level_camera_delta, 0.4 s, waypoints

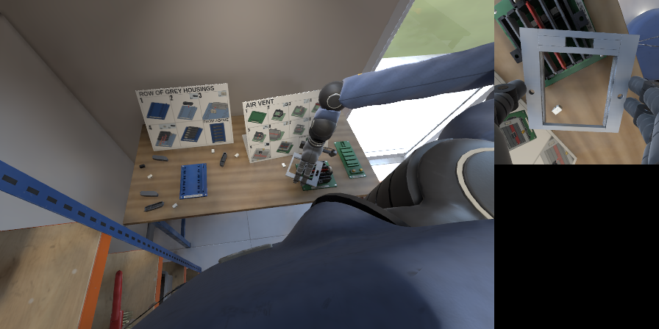R 247 762 466, -1 100 0, -41 0 -91, 128, tips 0 -76 177, 15 75 179, -15 75 179. Camera 1720, 0 85 53, 100 0 0

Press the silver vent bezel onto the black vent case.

R571501518501445500485t500508501i500494501m500494501
